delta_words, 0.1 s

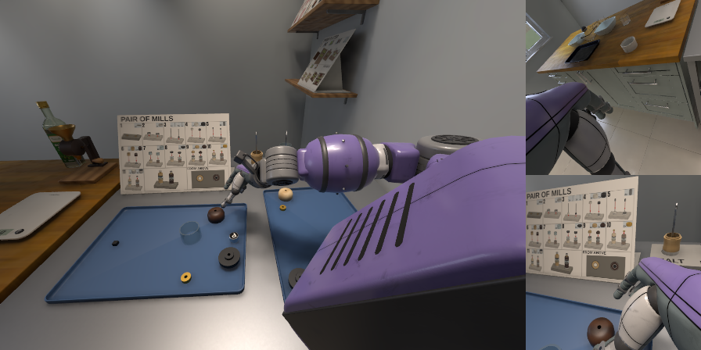R -105 328 444, -64 77 -5, -8 -1 100, 46, tips 15 5 124, 15 88 125, 7 43 74, -10 40 66. L -500 207 -328, 0 100 0, 78 0 -62, 96, tips 15 12 123, 21 -106 124, 4 -106 125, -13 -107 122. Base. Head -52 31. Camera 1343, 0 51 86, 100 0 0

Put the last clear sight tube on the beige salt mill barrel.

R left 30 down 12 near 34 tipnear 1 ccw 4t500500500i500500500m500500499r500500499 L right 0 B500500500 E500500
